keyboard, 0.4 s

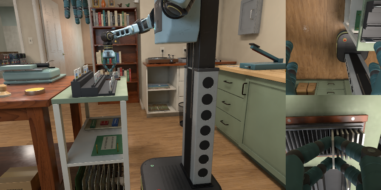R -231 135 1300, 2 100 0, 100 -2 9, 0, tips 19 -7 129, 19 6 130, -19 6 130, -19 -6 130. L -215 -109 676, 0 100 0, -10 0 99, 112, tips 19 66 131, 19 -66 131, -19 -66 131, -19 66 131. Base. Camera 1005, -1 24 97, 100 2 0

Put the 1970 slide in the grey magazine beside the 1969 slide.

R> d1 r4 s4 z6 thumb 0 -22 10 index 0 34 19 middle 0 34 19 ring 0 -33 19
